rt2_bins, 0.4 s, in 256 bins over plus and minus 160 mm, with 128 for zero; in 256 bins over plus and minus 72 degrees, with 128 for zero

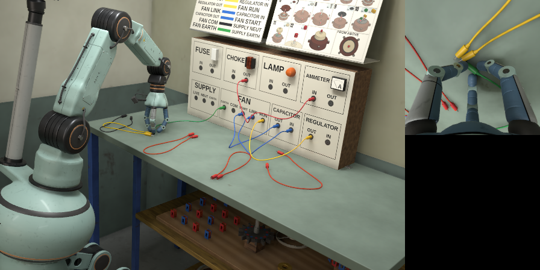R 414 106 18, -14 -12 -98, 76 62 -19, 19, tips 0 -18 146, 15 9 147, -16 9 147. Base. Camera -693 -1259 630, 67 66 -34, 72 -69 7

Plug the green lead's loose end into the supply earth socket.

0 127 127 127 128 128 128 219 128 128 128 128 128 128 128 128 128 128 128 128
